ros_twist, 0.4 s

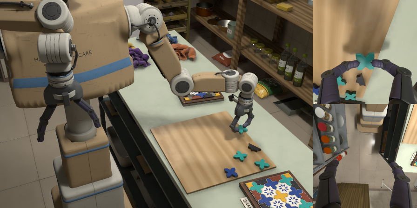R 401 -83 1239, 0 0 -100, 0 100 0, 126, tips 0 -74 146, 0 74 147. L 187 643 846, 0 0 -100, -25 97 0, 27, tips 0 23 130, 0 -20 130. Base. Camera 1169 -164 1843, -75 32 -58, 39 92 0

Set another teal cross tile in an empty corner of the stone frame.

right_twist: {linear: {x: -0.001, y: 0.000, z: 0.001}, angular: {x: 0.00, y: 0.00, z: 0.00}}
right_gripper: {position: 0.126}
right_thumb: {thumb_x: 0.000, thumb_y: 0.000, thumb_z: 0.000}
right_index: {index_x: 0.000, index_y: 0.000, index_z: 0.000}
left_twist: {linear: {x: -0.197, y: -0.040, z: 0.040}, angular: {x: 0.00, y: -0.01, z: 0.22}}
left_gripper: {position: 0.012}
left_thumb: {thumb_x: 0.000, thumb_y: 0.000, thumb_z: 0.000}
left_index: {index_x: 0.000, index_y: 0.000, index_z: 0.000}
cmd_vel: {linear: {x: 0.000, y: 0.000}, angular: {z: 0.000}}
